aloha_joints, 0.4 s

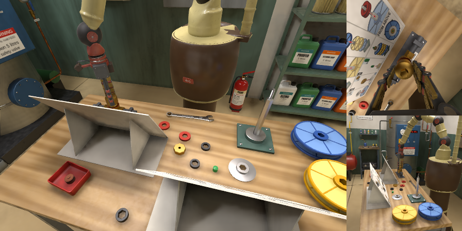R joints 28 26 39 90 1 26 -168, 507 -247 118, 0 0 -100, -65 -76 0, 52. Torso joints 379. Camera 930 341 580, -64 -39 -66, -50 87 -3
[0.481, 0.446, 0.672, 1.573, 0.009, 0.448, -2.925, 0.39, 0.379]

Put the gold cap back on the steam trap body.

[0.480, 0.465, 0.681, 1.564, 0.008, 0.428, -2.923, 0.32, 0.379]
